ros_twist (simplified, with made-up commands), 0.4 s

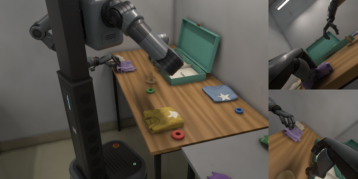R 392 -32 126, 9 16 -98, 44 88 18, 52, tips 17 12 123, 27 81 125, 6 81 125, -16 81 121. L 290 225 41, 69 -28 -66, -62 24 -75, 0, tips 15 -36 123, 24 -52 125, 6 -54 127, -13 -48 122. Base. Camera -523 -1154 725, 49 72 -48, 81 -58 -5

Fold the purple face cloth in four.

right_twist: {linear: {x: 0.000, y: 0.000, z: 0.000}, angular: {x: 0.00, y: 0.00, z: 0.00}}
right_gripper: {position: 0.052}
right_thumb: {thumb_x: 0.000, thumb_y: 0.000, thumb_z: 0.000}
right_index: {index_x: 0.000, index_y: 0.000, index_z: 0.000}
right_middle: {middle_x: 0.000, middle_y: 0.000, middle_z: 0.000}
right_ring: {ring_x: 0.000, ring_y: 0.000, ring_z: 0.000}
left_twist: {linear: {x: -0.015, y: 0.007, z: -0.017}, angular: {x: -0.02, y: -0.04, z: 0.00}}
left_gripper: {position: 0.000}
left_thumb: {thumb_x: 0.000, thumb_y: 0.000, thumb_z: 0.000}
left_index: {index_x: 0.000, index_y: 0.000, index_z: 0.000}
left_middle: {middle_x: 0.000, middle_y: 0.000, middle_z: 0.000}
left_ring: {ring_x: 0.000, ring_y: 0.000, ring_z: 0.000}
cmd_vel: {linear: {x: 0.000, y: 0.000}, angular: {z: 0.000}}
